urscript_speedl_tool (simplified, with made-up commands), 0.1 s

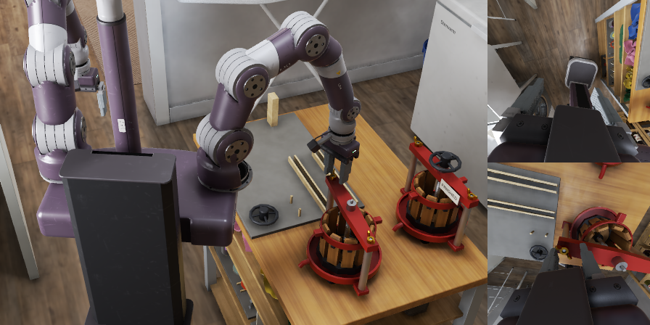R 258 1178 1365, 0 100 1, 67 0 -74, 44. L -430 1068 1504, 0 100 0, 100 0 -7, 94. Base. Camera 1408, 0 64 77, 100 -1 0

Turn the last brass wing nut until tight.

right: speedl(in_tool([0.007, -0.039, 0.020, 0.00, 0.00, 0.00]), a=5)
right: rq_move(137)
left: speedl(in_tool([-0.003, -0.001, -0.001, 0.00, 0.00, 0.00]), a=5)
left: rq_move(0)
set_base([0.000, 0.000, 0.00])
